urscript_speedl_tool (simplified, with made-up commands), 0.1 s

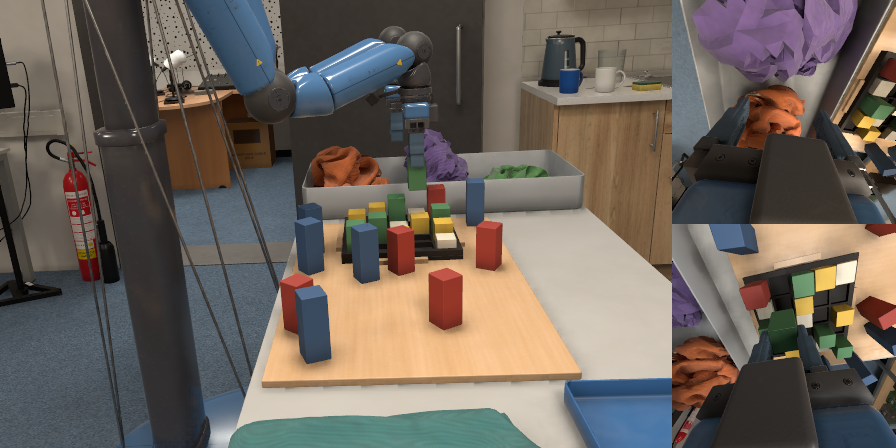R 153 301 1305, 0 100 0, -5 0 -100, 37. L 136 295 1586, 0 100 0, -4 0 -100, 94. Base. Camera 480, -2 32 95, 100 6 0

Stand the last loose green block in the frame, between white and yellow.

right: speedl(in_tool([0.001, 0.002, 0.098, 0.00, 0.00, 0.00]), a=5)
right: rq_move(181)
left: speedl(in_tool([0.000, 0.000, 0.000, 0.00, 0.00, 0.00]), a=5)
left: rq_move(0)
set_base([0.000, 0.000, 0.00])
